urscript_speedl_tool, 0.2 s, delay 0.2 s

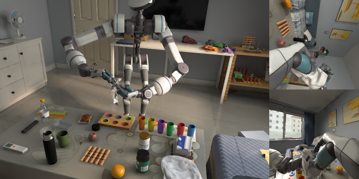R -145 582 1435, 80 60 -8, 38 -60 -71, 17, tips 22 32 153, 23 84 154, 9 54 93. L -107 610 1415, -82 -56 15, 39 -34 86, 0, tips 14 -52 153, 26 -63 155, 9 -56 79. Camera 967, 1 41 91, 100 -3 0

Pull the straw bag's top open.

speedl(in_tool([0.001, -0.008, -0.007, 0.00, 0.00, 0.00]), a=5) # right
rq_move(218) # right
set_thumb([0.000, 0.000, 0.000]) # right
set_index([0.000, 0.000, 0.000]) # right
set_middle([0.000, 0.000, 0.000]) # right
speedl(in_tool([0.000, 0.000, 0.000, 0.00, 0.00, 0.00]), a=5) # left
rq_move(255) # left
set_thumb([0.000, 0.000, 0.000]) # left
set_index([0.000, 0.000, 0.000]) # left
set_middle([0.000, 0.000, 0.000]) # left
